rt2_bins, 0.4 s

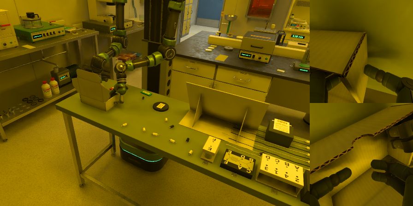R 500 -100 892, 35 42 -84, 18 85 50, 32, tips 0 -25 129, 12 24 131, -12 24 130. L 490 9 874, 40 -28 -87, 16 96 -23, 5, tips 0 12 128, 12 -11 130, -12 -10 130. Base. Camera 1392 811 1608, -75 -41 -52, -50 87 4

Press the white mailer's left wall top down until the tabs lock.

0 125 127 104 128 128 128 189 128 128 128 128 128 128 128 128 128 128 128 128 128 128 128 255 128 128 129 128 128 128 128 128 128 128 128 128
